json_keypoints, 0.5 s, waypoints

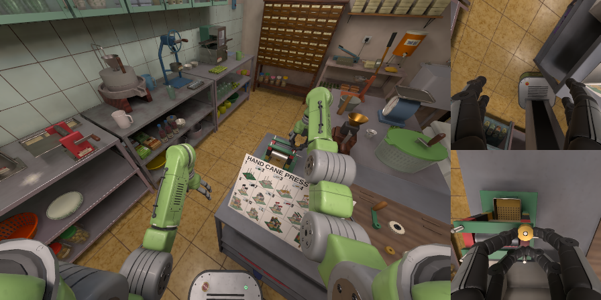R 657 -354 173, 0 0 -100, -48 -88 0, 18, tips 18 -17 145, 18 17 146, -18 4 146, -18 -5 146. L 435 148 88, 0 0 -100, 0 -100 0, 126, tips 18 74 147, 18 -74 147, -18 -74 147, -18 74 147. Base. Camera 116 0 707, 69 1 -72, 1 -100 0
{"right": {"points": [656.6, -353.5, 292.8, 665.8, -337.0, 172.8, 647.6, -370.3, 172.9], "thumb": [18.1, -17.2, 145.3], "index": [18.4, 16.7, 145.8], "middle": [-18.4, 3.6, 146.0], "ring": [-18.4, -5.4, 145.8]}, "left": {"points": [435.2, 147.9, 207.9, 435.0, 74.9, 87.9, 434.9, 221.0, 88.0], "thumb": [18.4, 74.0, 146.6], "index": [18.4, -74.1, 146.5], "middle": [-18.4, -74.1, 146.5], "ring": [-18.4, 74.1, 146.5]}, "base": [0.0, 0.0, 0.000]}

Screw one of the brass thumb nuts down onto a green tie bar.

{"right": {"points": [656.4, -352.5, 293.8, 663.3, -342.4, 173.9, 650.3, -362.4, 173.8], "thumb": [18.1, -8.8, 141.8], "index": [18.4, 3.7, 139.8], "middle": [-18.4, -9.4, 138.5], "ring": [-18.4, 7.6, 138.8]}, "left": {"points": [434.8, 147.9, 208.0, 434.7, 75.0, 88.0, 434.6, 221.1, 88.1]}, "base": [-0.1, 0.0, 0.000]}
